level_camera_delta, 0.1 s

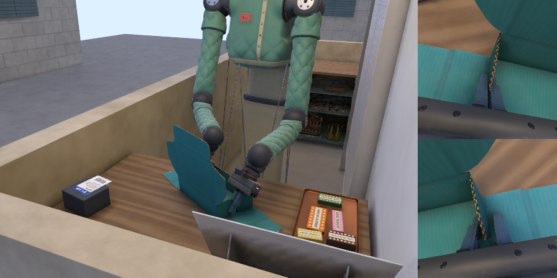R -61 690 1181, -43 85 -31, -60 -1 80, 22. L 90 677 990, -46 82 -35, -60 0 80, 2. Base. Camera 709, 1 39 92, 100 -2 0

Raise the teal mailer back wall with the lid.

R505478503502500497500 L502523504500500500498 B500500500
